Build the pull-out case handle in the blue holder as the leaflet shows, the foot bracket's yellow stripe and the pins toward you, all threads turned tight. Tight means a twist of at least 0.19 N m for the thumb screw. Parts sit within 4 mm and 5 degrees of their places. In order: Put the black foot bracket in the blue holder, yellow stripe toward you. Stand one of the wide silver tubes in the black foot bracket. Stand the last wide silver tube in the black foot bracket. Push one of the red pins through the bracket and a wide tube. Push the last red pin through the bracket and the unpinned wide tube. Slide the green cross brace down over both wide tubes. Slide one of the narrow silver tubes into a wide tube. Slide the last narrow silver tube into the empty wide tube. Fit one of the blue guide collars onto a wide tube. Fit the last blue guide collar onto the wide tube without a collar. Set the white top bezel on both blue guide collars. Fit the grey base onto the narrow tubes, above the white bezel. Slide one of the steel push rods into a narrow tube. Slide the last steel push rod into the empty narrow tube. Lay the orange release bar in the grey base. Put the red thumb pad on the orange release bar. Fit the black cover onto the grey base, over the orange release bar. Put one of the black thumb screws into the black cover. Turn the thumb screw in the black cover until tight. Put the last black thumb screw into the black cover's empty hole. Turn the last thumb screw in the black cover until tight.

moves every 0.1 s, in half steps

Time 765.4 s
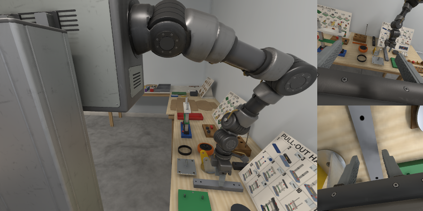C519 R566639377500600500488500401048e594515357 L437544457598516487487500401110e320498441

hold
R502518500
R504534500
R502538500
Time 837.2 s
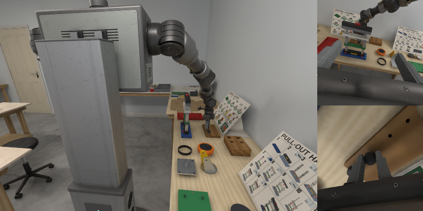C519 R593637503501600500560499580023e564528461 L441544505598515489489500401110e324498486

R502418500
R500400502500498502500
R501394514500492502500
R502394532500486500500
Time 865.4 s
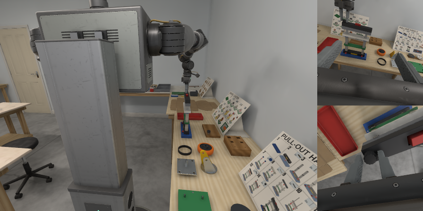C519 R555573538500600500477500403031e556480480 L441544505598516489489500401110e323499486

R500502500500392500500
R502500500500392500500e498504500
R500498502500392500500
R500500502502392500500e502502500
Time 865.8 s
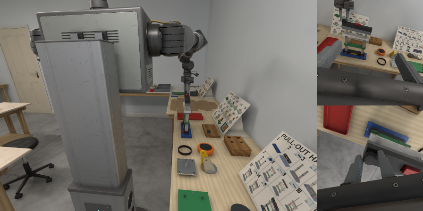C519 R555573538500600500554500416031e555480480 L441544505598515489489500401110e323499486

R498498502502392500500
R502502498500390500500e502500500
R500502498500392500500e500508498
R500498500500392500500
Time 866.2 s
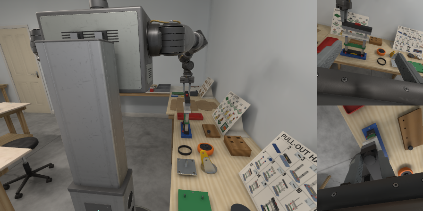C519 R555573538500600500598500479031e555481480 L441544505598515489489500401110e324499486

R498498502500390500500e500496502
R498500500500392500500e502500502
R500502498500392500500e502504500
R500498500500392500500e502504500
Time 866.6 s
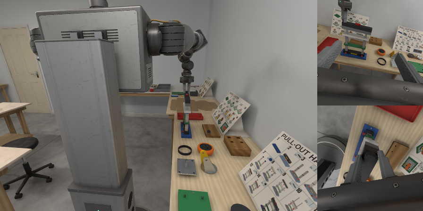C519 R554573538500600500583500556031e555480480 L441544505598515489489500401110e324499486

R500500500500392500500
R498500500500392500500e500496500
R498498498500398500500
R500500498500434500500
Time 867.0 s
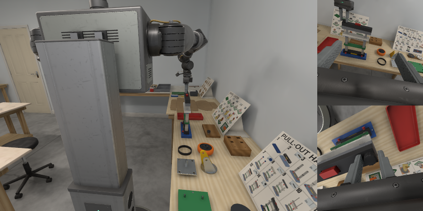C519 R554573538500600500524500597031e555479480 L441544505598515489489500401110e323499486

hold
R500500498500496500500
R500500500500500500469
hold
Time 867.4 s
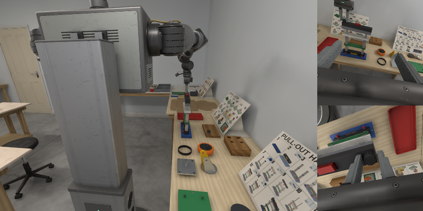C519 R554573538500600500519500598027e555479480 L441544505598516489489500401110e323499486

hold
hold
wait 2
R500500500500544500500
R500500500500588500500
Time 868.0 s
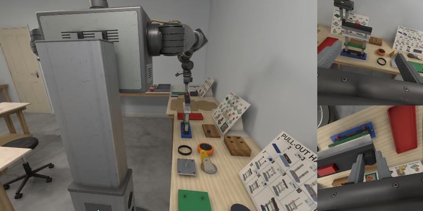C519 R554573538500600500530500595023e555479480 L441544505598515489489500401110e323499486

R502500500500606500500
R502500500500606500500
R500500500500608500500
R500500500500610500500
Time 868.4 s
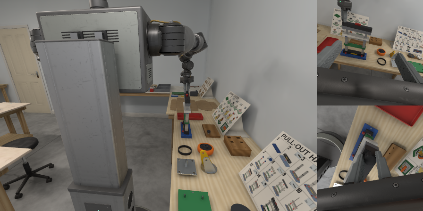C519 R555573538500600500589500546023e556484480 L441544505598516489489500401110e323499486

R500500500500606500500e500510502
R500500498500606500500e500502498
R500500498500608500500e500494500
R500500500500608500500
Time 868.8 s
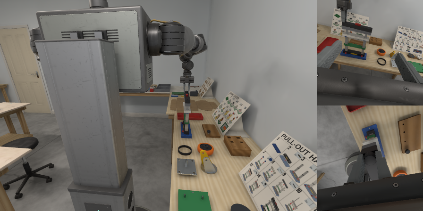C519 R555573538500600500595500470023e556485480 L441544505598515489489500401110e324499486

R500500500500608500500e498502502
R500500498500608500500e502500500
R500500498500606500500e502498500
R500500498500608500500e502498500
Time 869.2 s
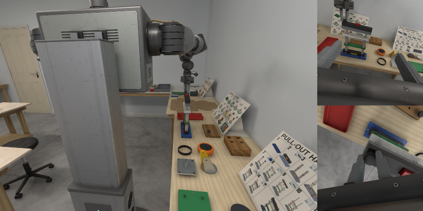C519 R555573538500600500545500411023e556485480 L441544505598516489489500401110e324499486

R500500498500606500500
R500500498500606500500e502502500
R500500500500606502500e500496498
R500500500500602500500
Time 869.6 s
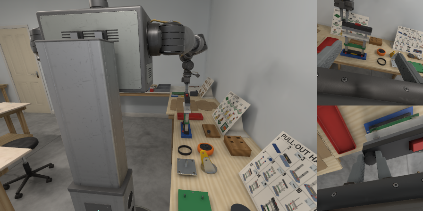C519 R555573538500600500469500405023e556485480 L441544505598516489489500401110e324499486

R498500498500590500500e502502498
R498500498500578500500
R500500498500564500500e502492500
R500500500500554502500
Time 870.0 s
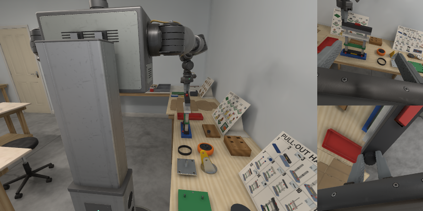C519 R555573538500600500422500438023e557485479 L441544505598515489489500401110e323499486

R500500500500546502500
R500500498500540500500
R500500498500538500500e504494500
R498500500500536500500
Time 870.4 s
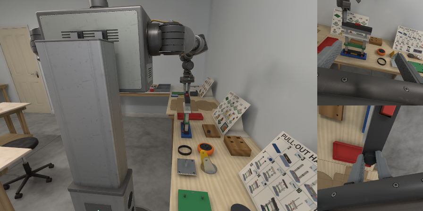C519 R555573537500600500406500465023e557485479 L441544505598516489489500401110e324499486

R498500500500536500500
R500500500500536500500
R502500500500536500500e502496502
R500500500500536502500
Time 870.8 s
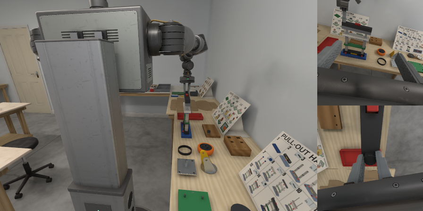C519 R555573538500600500400500491023e557485479 L441544505598515489489500401110e324499486

R498500500500536500500
R500500500500536500500
R500500500500536500500
R500500500500536502500e500494498
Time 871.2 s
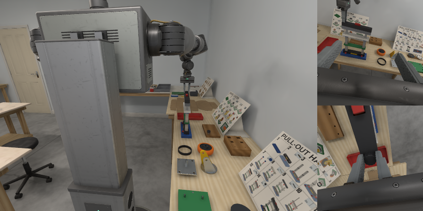C519 R555573538500600500401500517023e557486479 L441544505598515489489500401110e323499486

R498500498500536500500
R498500500500534500500
R498498500500526502500
R500500500500518502500
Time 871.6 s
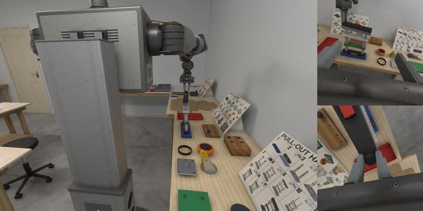C519 R554573537500600500408500539023e557486479 L441544505598515489489500401110e324499486

R500500500500514500500
R500500500500514500500
R498500500500514500500
R498500500500514500500
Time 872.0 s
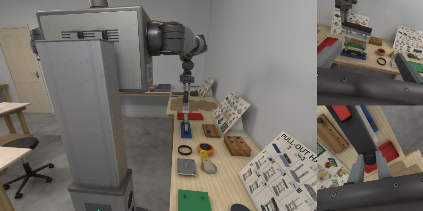C519 R554573537500600500412500548024e556486479 L441544505598516489489500401110e324499486

R500500500500512500500e502492500
R500500500502512502500
R500500500500514500500
R500500500500514500500
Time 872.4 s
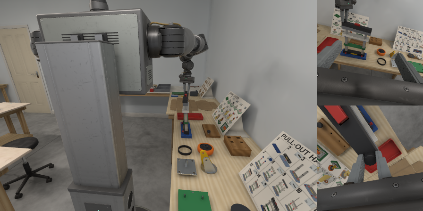C519 R554573537500600500416500555024e557485479 L441544505598515489489500401110e323499486

R498500500500514500500
R500500500500512502500
R500500500500508502500
hold
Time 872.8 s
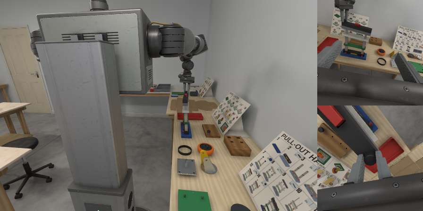C519 R554573538500600500421500561024e557486479 L441544505598515489489500401110e323499486

hold
R498500500500512500500
R498500500500522500500
R500500500500524500500
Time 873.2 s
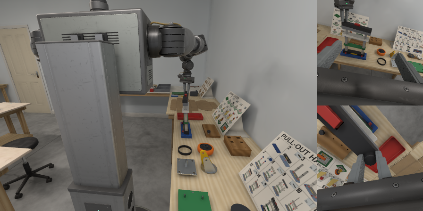C519 R554573538500600500425500567024e557486479 L441544505598516489489500401110e323499486

R500500500500522500500
R500500500500516500500
R500500500500498500500
hold
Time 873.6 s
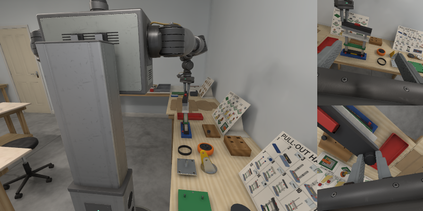C519 R554573538500600500431500572024e557487479 L441544505598516489489500401110e323499486

hold
hold
hold
R500498500500492500500
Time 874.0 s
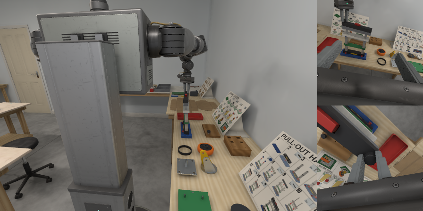C519 R555573538500600500430501571023e557487479 L441544505598516489489500401110e323499486

R500498500500484500511
R500498500500488500500
hold
R500498498
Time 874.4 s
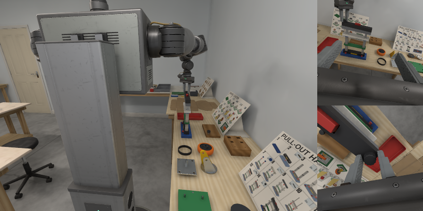C519 R555573538501600500425500566035e556486479 L441544505598515489489500401110e323499486

R500496498
R500478498500508500500
R502458498500510500500e508470495
R511448487500488500500e521452485
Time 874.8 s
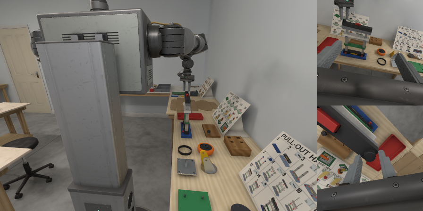C519 R555568538501600500427500569034e557483479 L441544505598516489489500401110e323499486

R522452470500458500503e538450471
R537472449500436500500e561462454
R550496433500428500500e572478443
R557508426498424502500e572484437
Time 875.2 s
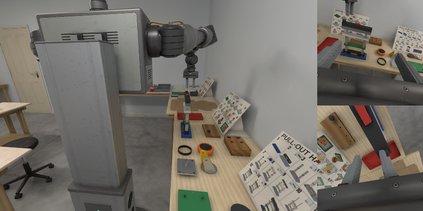C519 R562562528501600501406501534037e569475470 L441544505598515489489500401110e323499486

R555510426498424502500
R553510428500424500500
R553510428500424500500
R553508426500424500500
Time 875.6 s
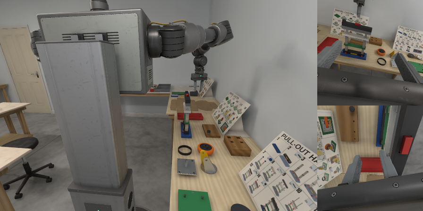C519 R573565513500600501402500479037e583473456 L441544505598515489489500401110e323499486

R555508426500424500500e546488433
R553514428500424500500e542500435
R551520430500424500500e542516433
R546538437498424498500e536532441
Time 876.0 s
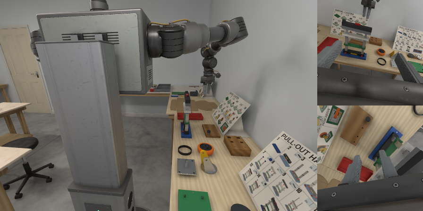C519 R585567497500600501429501430037e592474441 L441544505598515489489500401110e323499486

R539556447498424498500e527542456
R526574466500424500500e516550475
R515584483500424500500e508546495
R506588494500424500500e495544514
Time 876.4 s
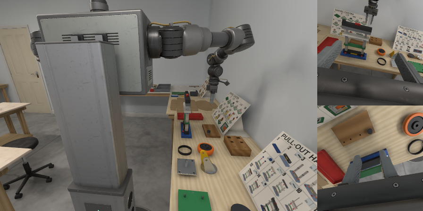C519 R591582489500600500477500403037e596484436 L441544505598516489489500401110e323500486

R500590500500424500500e491548519 Le500498500
R498592500500424500500
R498590500502424500500
R500590500502422500500e484552523
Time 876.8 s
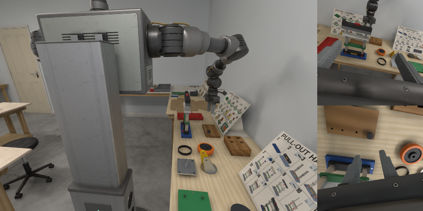C519 R591602489499600500532500405037e593494441 L441544505598516489489500401110e323499486

R500588500502424500500e482556523
R500582500502430500500e481556519
R498574500502440500500e479548519
R498566500502462500500e479544517
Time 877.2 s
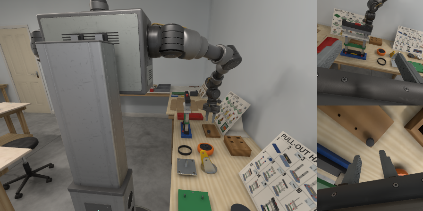C519 R591619489499600500574501433037e589505446 L441544505598516489489500401110e323499486

R500558500502482498500
R500544500
R500530500500498500500
R500516500
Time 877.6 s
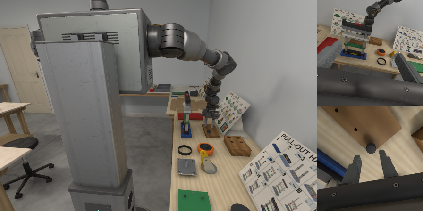C519 R591629489500600500580500439037e585512449 L441544505598516489489500401110e323499486

hold
hold
hold
R502518500
R502536500
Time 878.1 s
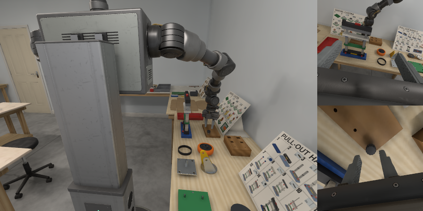C519 R591631489500600500580500440037e584514449 L441544505598515489489500401110e323499486

R500540498
R502532500
R502526500
R500518498500500498500
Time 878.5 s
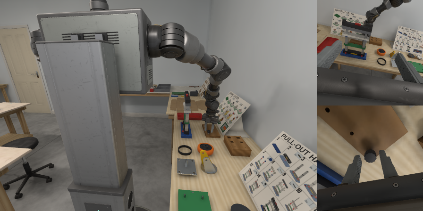C519 R592639489499600500580500440037e580520451 L441544505598516489489500401110e323499486

R498508500
hold
hold
R502500500500500500463
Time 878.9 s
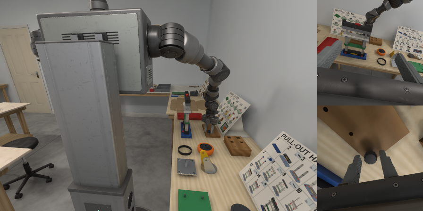C519 R591640489500600500580500440037e580521451 L441544505598516489489500401110e323499486

hold
R500500500
hold
hold
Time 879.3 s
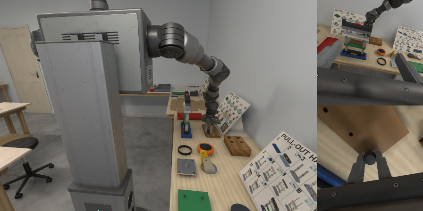C519 R591640489500600500580500440023e580521451 L441544505598515489489500401110e323499486

hold
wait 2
R500476500
R500450500
R500422498
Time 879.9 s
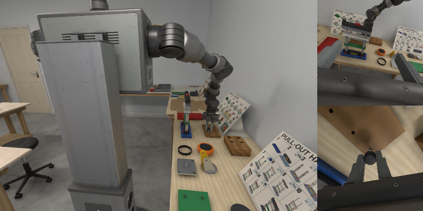C519 R592633489501600500580500440023e582517450 L441544505598515489489500401110e323499486

R498406498500498500500
R498404498500480500500
R500412496498456502500
R500408494498438502500e528442470
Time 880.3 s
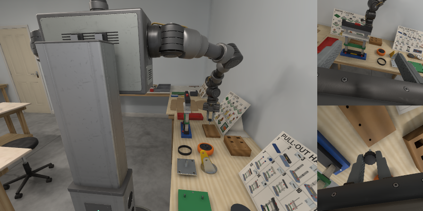C519 R591613489500600500591500458023e590502445 L441544505598515489489500401110e323499486

R497400490498430500500e528438464
R497394484500426500500e529442456
R491394483498424500500e521446455
R477398485498424500500e518450467
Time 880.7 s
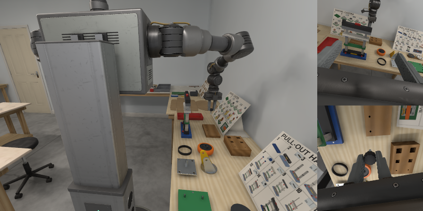C519 R590591486500600501599500511023e596490435 L441544505598515489489500401110e323499486

R457404491498424500500e509452479
R440414498498424500500e500456496
R428424503498424500500e495458508
R416430508498422500500e487458523
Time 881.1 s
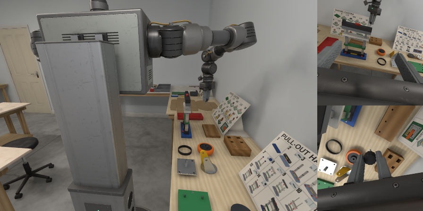C519 R577573486500600501579499562023e597480433 L441544505598515489489500401110e323499486

R412436510498424500500e478456538
R409438512498424500500e473452544
R409442512498426500500e471454544
R415450512500430500500e469460542
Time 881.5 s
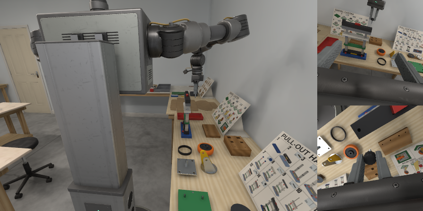C519 R558561488501600501535499594023e592471441 L441544505598515489489500401110e323499486

R426460509500440500500
R448492505498466500500
R468522504498486502500
R486536503
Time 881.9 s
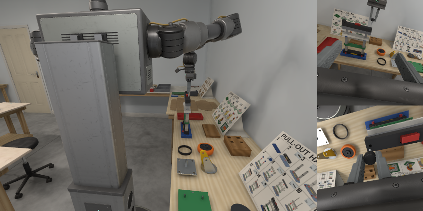C519 R548560489500600500513500599023e587468448 L441544505598515489489500401110e323499486

R496530502
R500516500
hold
hold
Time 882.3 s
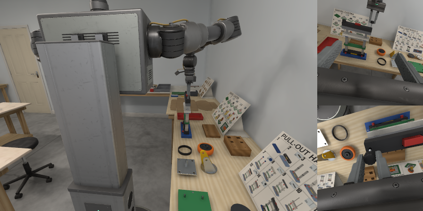C519 R548564489500600500513500599023e587470449 L441544505598516489489500401110e323499486

hold
R500500500
R502504500
R500508500500502500500
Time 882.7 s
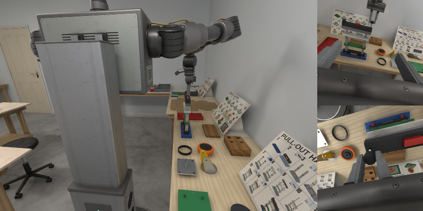C519 R548564489500600500513500599023e587470449 L441544505598516489489500401110e323499486

R500510500
R498510500
R500510500
R500510500
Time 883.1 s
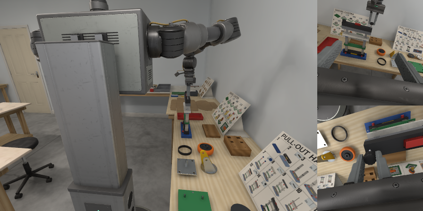C519 R548566489500600500514500599023e587472450 L441544505598515489489500401110e323499486

R500512500
R500512500
R500512500
R500510500
